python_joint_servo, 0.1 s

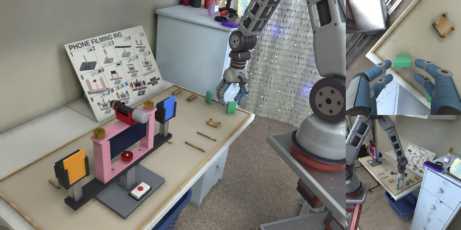R joints 76 26 131 0 23 -72, 376 -396 880, 0 0 -100, 100 -8 0, 50, tips 19 -33 147, 18 33 147, -18 33 147, -18 -33 147. Torso joints 420. Base. Camera 940 519 1429, -28 -80 -52, -96 28 7
arm.servo_j([1.329, 0.461, 2.278, 0.007, 0.405, -1.256])
arm.gripper.move(0.050)
arm.move_thumb(0.019, -0.033, 0.147)
arm.move_index(0.018, 0.033, 0.147)
arm.move_middle(-0.018, 0.033, 0.147)
arm.move_ring(-0.018, -0.033, 0.147)
torso.move(0.420)
base.move(0.000, 0.000, 0.000)

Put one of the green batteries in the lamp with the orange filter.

arm.servo_j([1.329, 0.465, 2.279, 0.007, 0.399, -1.256])
